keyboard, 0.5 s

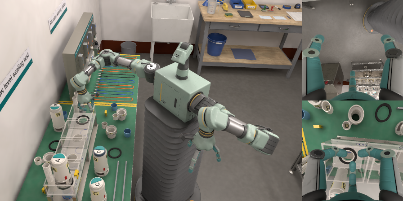R -358 1205 1367, 19 98 2, -41 10 -91, 29, tips 0 -23 132, 20 11 133, -20 11 133. L 253 921 757, 0 100 0, -43 0 90, 142, tips 0 82 147, 71 -41 147, -71 -41 147. Base. Camera 1447, 3 63 78, 100 -5 0

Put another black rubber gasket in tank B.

R> d78 f56 s51 q15 j1 L> d1
